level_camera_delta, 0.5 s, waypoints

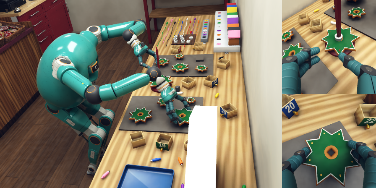R 86 820 1008, 49 76 -43, -59 -7 -80, 88, tips 0 -51 146, 12 49 147, -12 58 146. L -36 763 1429, 54 64 -55, -81 22 -55, 40, tips 0 30 146, 12 -28 146, -12 -28 146. Base. Camera 866, -8 56 83, 99 14 0

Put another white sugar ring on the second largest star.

R500483500500500500484t500512500i500494500m500483501 L501496526500500500501t500500500i500500500m500500500 B500500500
